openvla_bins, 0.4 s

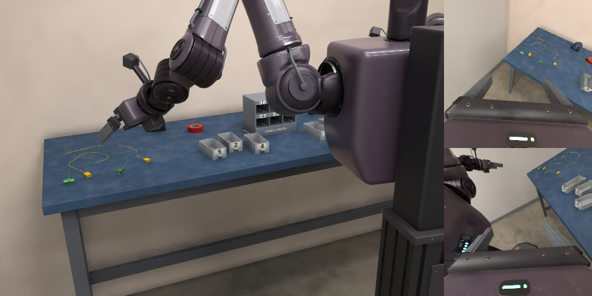R 367 -169 1195, -78 61 -16, -17 4 98, 110. L -211 -45 954, -58 37 73, 64 -35 69, 110. Camera 530, -4 -94 -35

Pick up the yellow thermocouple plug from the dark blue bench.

128 128 128 128 128 128 255 127 128 139 126 130 128 162
